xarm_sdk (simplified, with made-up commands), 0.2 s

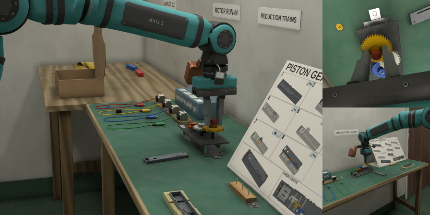R 308 -690 87, 0 0 -100, -14 99 0, 23. Base. Camera -932 -384 439, 96 -13 -24, -13 -99 0
arm.set_servo_cartesian([307.7, -690.1, 86.5, -179.9, 0.0, -171.8])
arm.set_gripper_position(175)
base.move(0.0, 0.0, 0.0)

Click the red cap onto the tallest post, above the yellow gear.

arm.set_servo_cartesian([307.7, -690.1, 86.7, -179.9, 0.0, -171.8])
arm.set_gripper_position(231)
base.move(0.1, 0.1, 0.0)
